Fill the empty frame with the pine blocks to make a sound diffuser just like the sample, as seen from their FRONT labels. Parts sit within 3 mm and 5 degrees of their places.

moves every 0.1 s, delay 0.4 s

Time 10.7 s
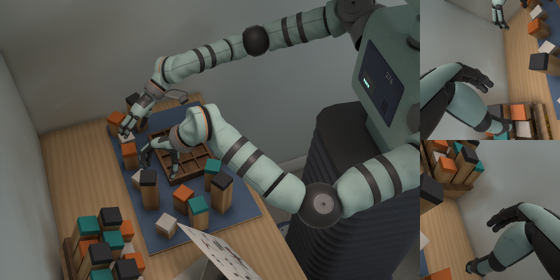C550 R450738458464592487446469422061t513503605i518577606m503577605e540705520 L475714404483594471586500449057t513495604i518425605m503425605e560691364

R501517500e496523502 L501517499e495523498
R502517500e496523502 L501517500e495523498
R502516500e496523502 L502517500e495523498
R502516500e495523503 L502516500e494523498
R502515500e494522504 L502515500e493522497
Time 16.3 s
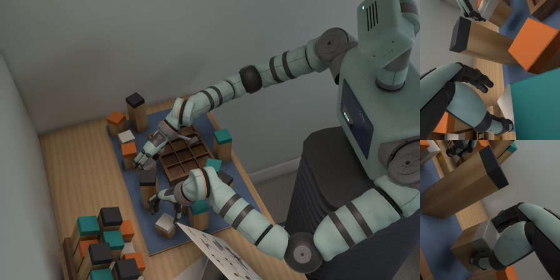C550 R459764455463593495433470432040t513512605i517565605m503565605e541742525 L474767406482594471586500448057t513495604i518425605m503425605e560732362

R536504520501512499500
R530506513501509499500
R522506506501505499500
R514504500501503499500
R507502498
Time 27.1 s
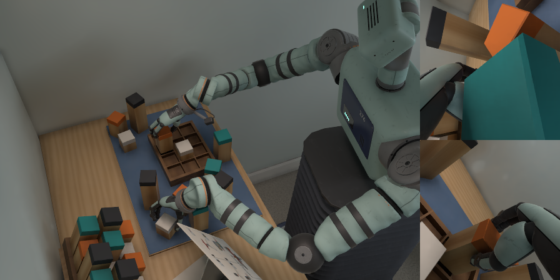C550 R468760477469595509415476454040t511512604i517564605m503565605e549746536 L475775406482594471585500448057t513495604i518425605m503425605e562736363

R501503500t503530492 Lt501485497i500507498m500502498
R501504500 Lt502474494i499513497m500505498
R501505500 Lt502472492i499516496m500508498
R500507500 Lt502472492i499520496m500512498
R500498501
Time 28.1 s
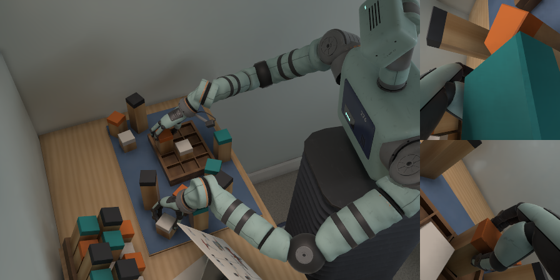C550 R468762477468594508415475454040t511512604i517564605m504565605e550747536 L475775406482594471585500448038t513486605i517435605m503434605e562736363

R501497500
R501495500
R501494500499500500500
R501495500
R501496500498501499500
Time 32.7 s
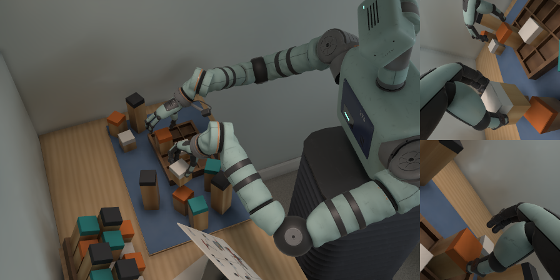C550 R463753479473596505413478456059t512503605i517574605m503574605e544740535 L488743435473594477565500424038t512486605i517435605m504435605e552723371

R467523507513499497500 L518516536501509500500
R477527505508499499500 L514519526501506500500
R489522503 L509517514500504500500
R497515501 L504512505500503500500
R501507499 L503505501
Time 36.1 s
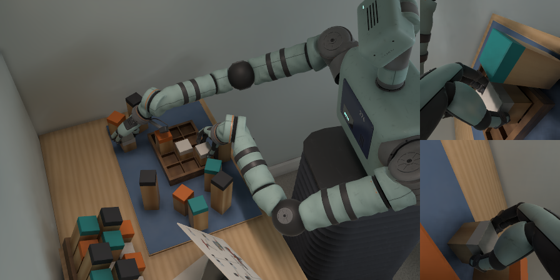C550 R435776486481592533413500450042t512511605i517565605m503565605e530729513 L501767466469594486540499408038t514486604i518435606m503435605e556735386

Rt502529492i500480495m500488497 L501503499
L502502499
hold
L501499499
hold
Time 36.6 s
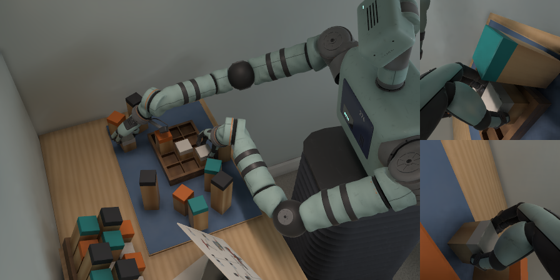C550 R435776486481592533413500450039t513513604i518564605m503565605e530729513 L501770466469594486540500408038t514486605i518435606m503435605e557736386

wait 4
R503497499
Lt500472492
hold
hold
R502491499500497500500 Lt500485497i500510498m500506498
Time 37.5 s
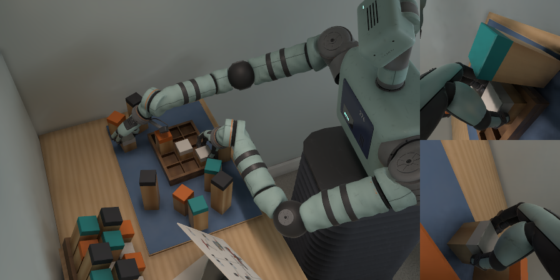C550 R435776486481592533413500450039t512512604i518563605m503564605e531729513 L501770466469594486540500408038t514486605i518435606m503435605e557737386

R503484499500494500500 Lt501500500i500501500m500501500
R505476499500491500500 Lt501501500i500499500m500499500
R507469500500487500500 Lt501501500i500498500m500498500
R511465500500484500500 Lt500501500i500498500m500498500
R514465500500482500500 Lt500502500i500497500m500497500
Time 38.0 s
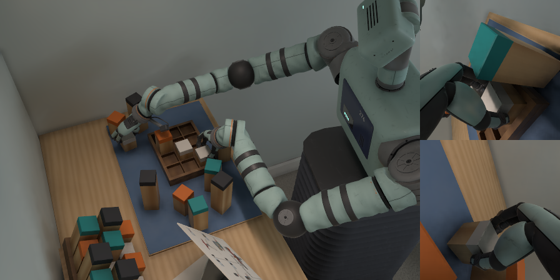C550 R435773486479592532415500447039t512512604i518563605m503564605e531729515 L501770466469594486540500408040t513487604i518434605m503434605e557737386

R518468501500481500500t503530492m501489498 L501493500t500509500i500492500m500492500
R521471501500480499500 L501487499t500509500i500491500m500491500
R524476502500480499500 L502477498501500500500t499507500i500494500m500494500
R525479502500481500500 L501468496i500498500m500498500
R527483501500481500500 L500460490502501500500t499500500
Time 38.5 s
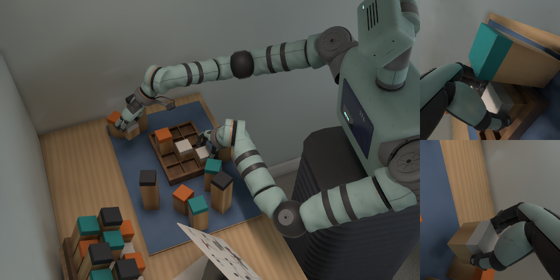C550 R441756486470592525435499424039t512512605i518563605m503564605e532726526 L501769466469594486540500408048t513491605i518430606m503430605e557736386

R528486501500480499500 L500456482503501500500
R529490501500480499500 L500461471503501500500
R530492501500480499500 L498469461503501500500
R531495502500480499500 L497479454504501501500
R531497502500481499500 L497488450504501501500
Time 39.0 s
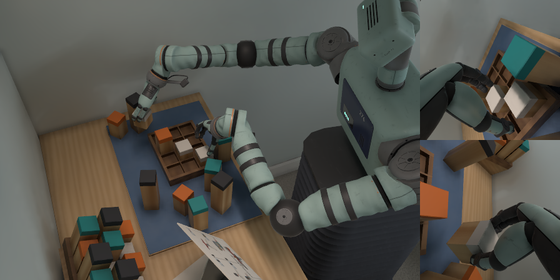C550 R454746487463592513467500406039t513512605i519563605m504564605e536725537 L501752462469594489539502408060t513497605i518424606m503424605e553729381

R532500501500481499500 L498496448504501500500
R533502502500480499500t504530492 L497502449504501500500
R534506502500480499500 L497507450503501500500e523510469
R535509502500481499500 L498511452502501500500
R533512502500482499500 L498513458502501500500
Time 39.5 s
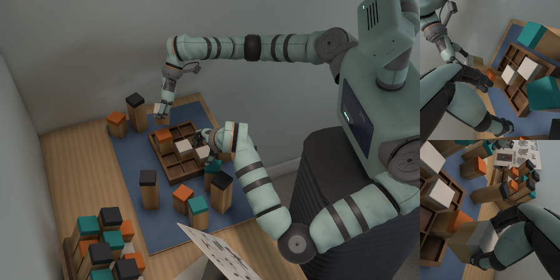C550 R470744487461592499503501400039t513512605i519563605m504564605e542726547 L499743438467594497537510408060t512497605i518424606m503424605e558728360

R529514502500485499500 L498513467502500500500
R521513501500489499500 L499510478
R513511501500493499500 L500507487500500500500
R507505500 L500502494
R503501500500499499500 L501499498
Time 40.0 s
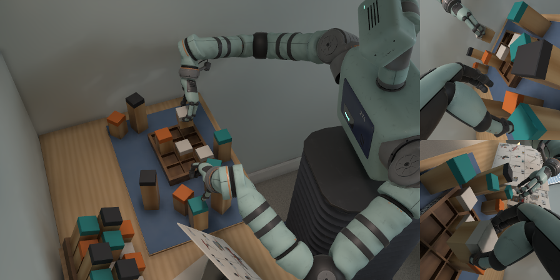C550 R487750488463592486536501407039t514512605i519563605m504564605e550730553 L498749414467594503535515408060t512497605i518424606m503424605e571733346

hold
hold
hold
hold
hold
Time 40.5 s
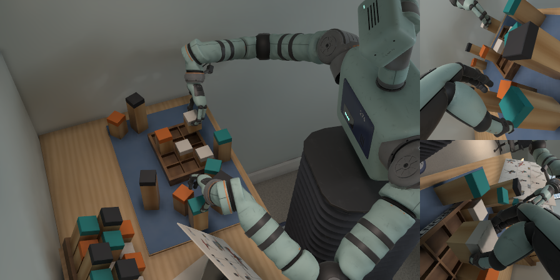C550 R491753489465592484543500410039t514512605i519563605m504564605e552731554 L497751411467594503535515408060t512497605i518424606m503424605e573733344

R501499500 L501499501
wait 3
R500502498499500502500 L501502499
R500508497499501504500 L501508499500500501500
R501518498 L501515499
R501525500 L501519499
R501522500 L501516499
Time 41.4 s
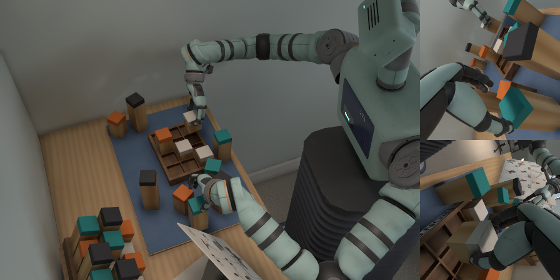C550 R490754489465592484543500409039t514512605i519563605m504564605e552732553 L497751411467594502535515408060t512497605i518424606m503424605e573734344

R501514500 L501511499
R501506499
L502500500
R502498500
hold
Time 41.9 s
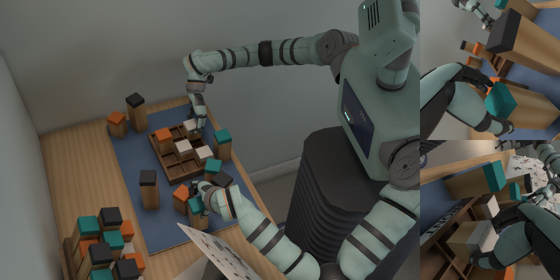C550 R490765488463591483542501409039t514512605i519563605m504564605e555738552 L497760411467594502535515408060t512497605i518424606m503424605e575738346

hold
Rt501530492i498481495
R501499499499499500500 Lt500495500i500504500m500505500
R501501499 Lt500490500i500510500m500511500
R501502500 Lt500489500i500511500m500512500
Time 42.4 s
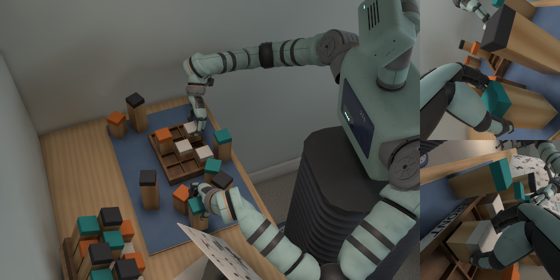C550 R490766488462591483542501409039t514512605i518563605m504564605e556739552 L497761411467594502535515408060t512497605i518424606m503424605e576738346

R501502500 Lt500489500i500510500m500512500
R501502500 Lt500494500i500510500m500502500
R501503500 Lt501491499i500505499m500503499
R501503499 Lt501480496i499510498m500506498
R501502499 Lt503471492i499515496m500510497
R501502500 Lt502472493i499516496
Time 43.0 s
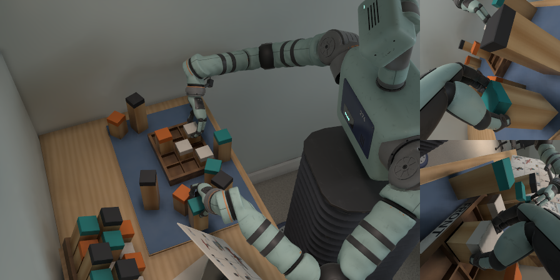C550 R490768488463591482543500410039t513512605i517563605m504564605e556740551 L497761411467594502535515408041t513489605i518434606m503435606e576738346

R501503500 Lt502471492i500520495m501513497
R501502500
hold
hold
Rt501523495i500485497m500492498 L501493500
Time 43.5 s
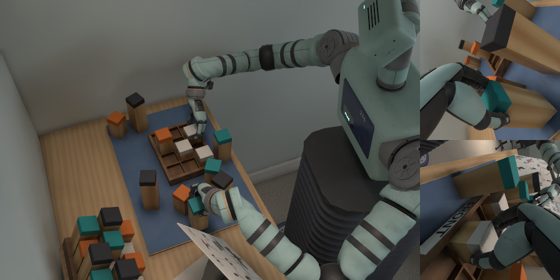C550 R490770488463591482542500409039t513512605i517563605m504564605e556741550 L497761411467594502535515407039t513487605i517435605m503435605e576738346

Rt500508499i500495499m500497499 L501486500
Rt500499500i500501500m500501500 L501475500
Rt500499500i500501500m500501500 L501464500
Rt500499500i500502500m500502500 L501458500e487480497
R501498499t500498500i500502500m500502500 L500456502e485479500
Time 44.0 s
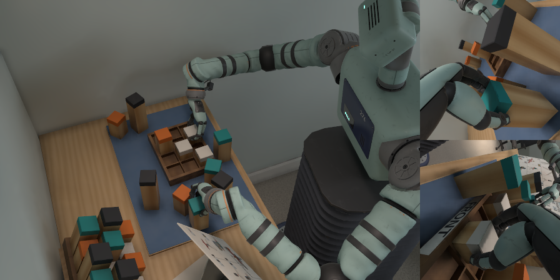C550 R490771488463591482543500409039t513512605i517564605m504564605e557741550 L497759411466594502535515407039t513487605i519436605m504435606e575737345

R501493499t500495500i500506500m500506500 L495460511
R502487499t500492500i500509500m500509500 L491465523
R504480499500501499500t500494500i500507500 L487474535500499500500
R508473496501502497500t500497500m500504500 L483482544
R518469490502503495500 L481490548500499500500
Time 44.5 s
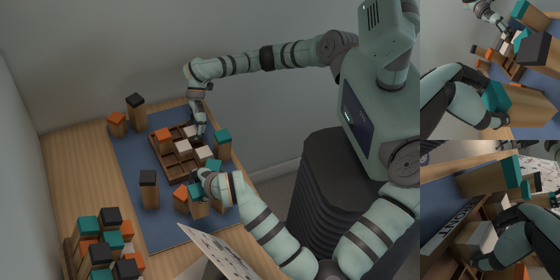C550 R490770488463591482542500409045t513509605i517566605m504567606e556741551 L497740412466594502535515408039t513487605i519436605m504435606e567726345

R528469485503503494500t500501500i501501500e495485506 L481496549499498500500
R535473481502503494500 L482502548499498500500
R538480479502503495500 L482507546499498501500
R535488480 L485513539
R530493483 L489516531500499501500
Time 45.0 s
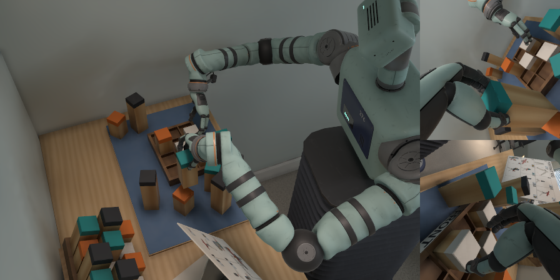C550 R494760486466593485540500408059t513503605i517574605m504574606e554735554 L488730431467595502536514408039t513487605i519436605m504435606e555719358

R522497488499500499500 L494515518
R514499493 L498512507
R507500496 L500507501
L501501499500499500500
R501498499
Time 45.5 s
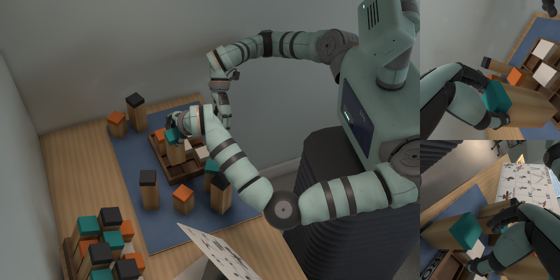C550 R513751476471595490536501407059t513504605i518575605m504574606e555731557 L478736455468595499539512409039t513487605i519436605m504435606e548716382

hold
R501499499 L502499500
R501503499 L502503499500500501500
R500507499 L502509499500500502500
R500513499 L502518499
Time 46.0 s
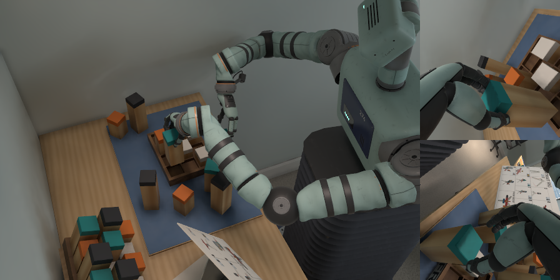C550 R515751475472595489536500407059t513504605i518575605m504574606e555731557 L478739456468595498540512409039t513487605i519436605m504435606e548717383

R501518499 L502523499500500501500
R502516499501499500500 L502519499
R502510499e503510496 L502512499
R501504500500500500500 L502505499t503470491
hold
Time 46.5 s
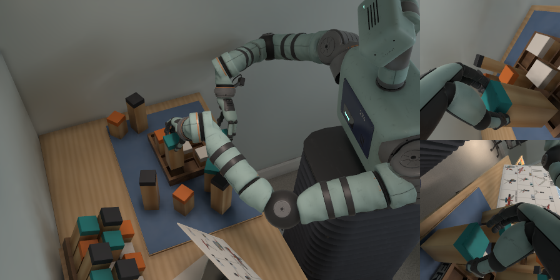C550 R515757475472595489536500407059t513504605i518575605m504574606e557735556 L478747455466594498540512409039t513487605i519436605m504435606e550722383

L501498500
hold
hold
hold
hold
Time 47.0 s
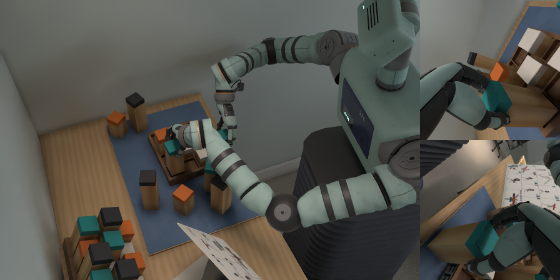C550 R515760475472595489537500407059t513504605i518575605m504574606e558737556 L478751456466594498540512409039t513487605i519436605m504435606e551724383

L502497498
hold
hold
L501498499
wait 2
Rt500505500i500494500m500494500
Rt500510500i500488500m500489500 L502500499499500500500
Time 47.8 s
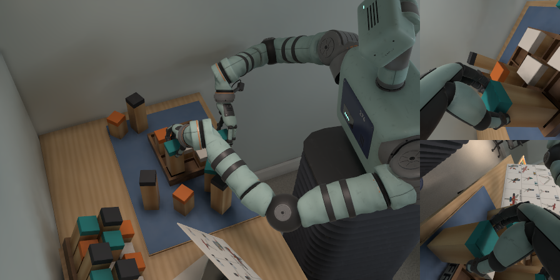C550 R515760475472595489537500407059t513504605i518575605m504574606e558737556 L478751455466594498540512409039t513487605i519436605m504435606e551724383

Rt500511500i500488500m500488500 L501502500
Rt500511500i500488500m500488500 L501503500
Rt500499500i499500500m500499500 L502503499
Rt500510499i499495499m500497499 L502502499
Rt501522495i499488497m500495497 L501502499
Rt502530493i500482496m500491497 L501503499
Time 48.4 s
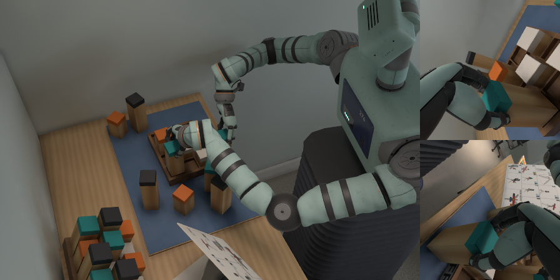C550 R515760475472595489537500407041t513511605i518564606m504564606e558737556 L478753456466594497540511409039t513487605i519436605m504435606e551724383

L502503499
R502498499t502529492i500480495m500488497 L502502499
L502501499
hold
hold
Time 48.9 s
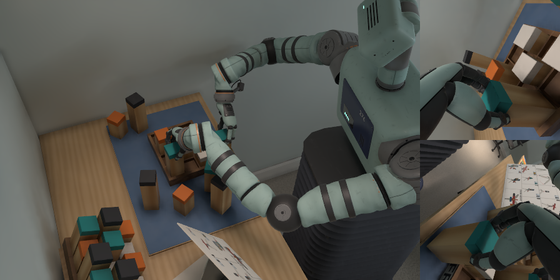C550 R515760475472595489537500407039t513513605i518564605m504564605e558737556 L478755455466594497540511409039t513487605i519436605m504435606e551726383

hold
R501494499 Lt501484497i499510498m500507498
R501488499 Lt500500501i500501500m500501500
R501481499 Lt500501500i500499500m500499500
R501474499 Lt500501500i500498500m500498500
R498465500 Lt500501499i500497500m500497500
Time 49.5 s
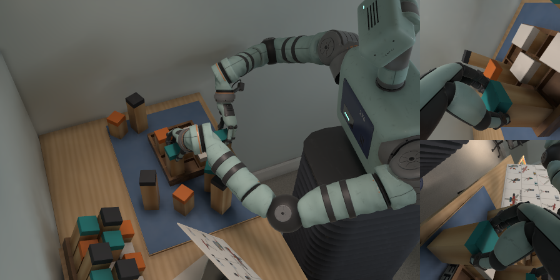C550 R515760475472596489536500407039t513512605i518563605m504564605e558737556 L478756455466594497540512409039t513487605i519436605m504435606e551726383

R494461502 L501498499t500502500i500497500m500497500
R485462504500499500500 L501494499t500508499i500492500m500492500
R475466506e482481493 L502488499t500507500
R467473509500499500500e482486489 L503481495500497500500t500505500
R463479510500499501500 L505477489499493500500t499501500i499498500
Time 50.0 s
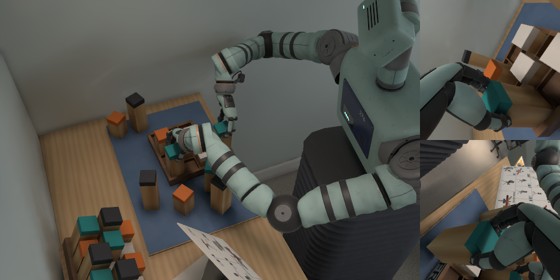C550 R514747475472595489537500407039t513513605i518563605m504564605e552727557 L478756455466594497540511409045t513490605i519433605m504433606e551726383

R461484511500498501500 L509479480498489499500
R460488511 L512485471497486498500
R459492511501499501500 L513495466497485498500
R458495512501499501500 L512503465497484498500
R459497512 L511511466496484498500
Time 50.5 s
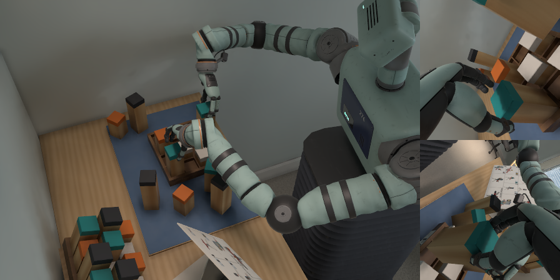C550 R497732480473595488539500408039t513513605i518563605m504564605e543718552 L479748452467594494546510412059t513497604i518426605m504425606e551723379

R460499511 L509516467496484498500
R466500509501499501500 L505519472497486498500
R473501507 L502520478498489499500
R482501505 L501516486498493499500
R491500503 L501510493499496499500
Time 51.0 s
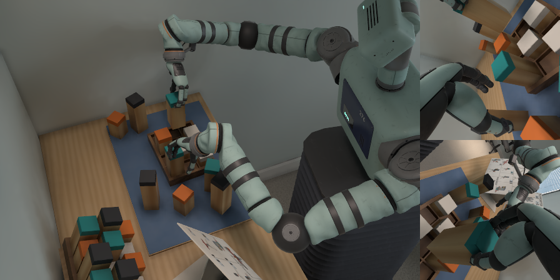C550 R474730486473596487541499409039t513512605i518563605m504564605e533712541 L485750434474594479570504429058t512496604i518425605m504425606e555726367

R497499501 L501504497
Rt503529492
hold
hold
hold
